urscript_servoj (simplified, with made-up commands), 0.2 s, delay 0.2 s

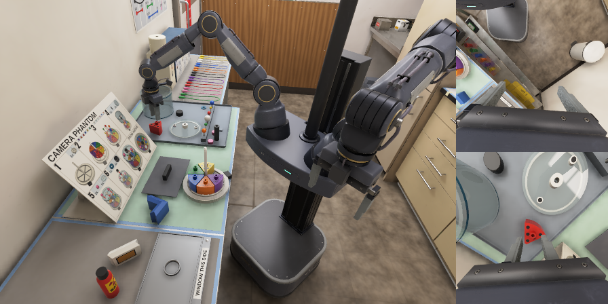R joints 46 32 6 79 -22 58 -31, 413 -555 99, 0 0 -100, 0 100 0, 38. L joints -17 5 -23 94 -18 80 -3, 397 322 307, 0 0 -100, 0 100 0, 110. Torso joints 575. Base. Camera 854 459 758, -52 -58 -63, -76 64 4
right: servoj([0.7955, 0.5610, 0.1084, 1.3786, -0.3843, 1.0042, -0.5359])
right: rq_move(167)
left: servoj([-0.3038, 0.0875, -0.4043, 1.6375, -0.3195, 1.3972, -0.0470])
left: rq_move(0)
set_torso([0.575])
set_base([0.000, 0.000, 0.0000])

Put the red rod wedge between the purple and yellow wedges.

right: servoj([0.7990, 0.6054, 0.0995, 1.3892, -0.3944, 0.9501, -0.5339])
right: rq_move(192)
